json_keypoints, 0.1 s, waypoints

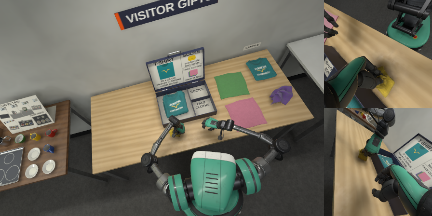R 474 -110 906, 13 16 -98, 63 75 20, 23, tips 15 28 124, 21 66 125, 4 66 126, -13 66 122, -28 68 109. L 519 125 851, 17 46 -87, 28 83 49, 0, tips 15 -37 126, 23 -50 126, 4 -50 125, -13 -47 121, -28 -49 109. Base. Camera -13 124 2270, 48 4 -87, -20 -97 -16
{"right": {"points": [457.8, -128.4, 1023.1, 460.0, -125.5, 901.3, 487.1, -93.6, 910.0], "thumb": [15.3, 27.7, 124.1], "index": [20.8, 65.5, 125.5], "middle": [3.9, 65.6, 125.5], "ring": [-12.5, 66.0, 121.7], "little": [-27.8, 67.8, 109.0]}, "left": {"points": [498.6, 70.4, 955.6, 521.6, 133.3, 855.6, 515.9, 116.7, 845.9], "thumb": [15.3, -36.6, 125.7], "index": [22.6, -49.9, 125.6], "middle": [4.5, -49.8, 125.3], "ring": [-12.7, -46.9, 121.2], "little": [-27.7, -49.4, 109.4]}, "base": [0.0, 0.0, 0.000]}

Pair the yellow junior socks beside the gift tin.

{"right": {"points": [458.5, -128.2, 1023.7, 460.1, -125.7, 901.8, 487.9, -93.1, 910.7], "thumb": [15.4, 27.3, 124.5], "index": [20.8, 66.2, 125.4], "middle": [3.9, 66.3, 125.5], "ring": [-12.3, 65.9, 121.7], "little": [-27.8, 67.8, 108.9]}, "left": {"points": [495.2, 63.7, 948.7, 521.0, 129.0, 850.9, 515.1, 112.9, 840.6], "thumb": [18.9, -72.7, 108.6], "index": [18.2, -30.2, 116.6], "middle": [4.6, -42.2, 121.2], "ring": [-12.7, -46.8, 121.2], "little": [-27.6, -50.1, 109.4]}, "base": [-0.6, -0.3, 0.000]}
